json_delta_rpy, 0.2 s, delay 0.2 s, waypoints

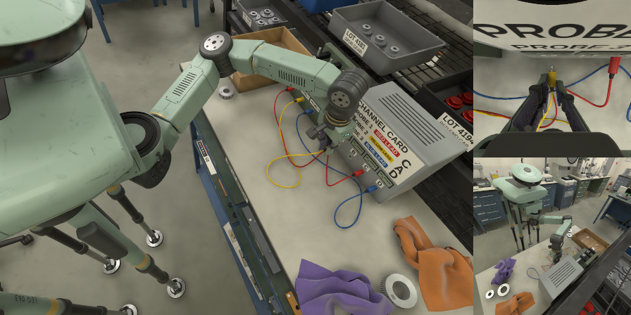R 720 -178 52, 20 -3 -98, -12 -99 0, 13. Base. Camera 223 -391 651, 33 44 -84, 85 -52 6

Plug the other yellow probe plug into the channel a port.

{"arm": {"position": {"x": -0.7, "y": 2.8, "z": 0.0}, "rotation": {"roll": 0.2, "pitch": -0.2, "yaw": 0.8}, "grip": 0.00}, "base": {"forward": -0.5, "left": 0.3, "turn_left": 0.0}}
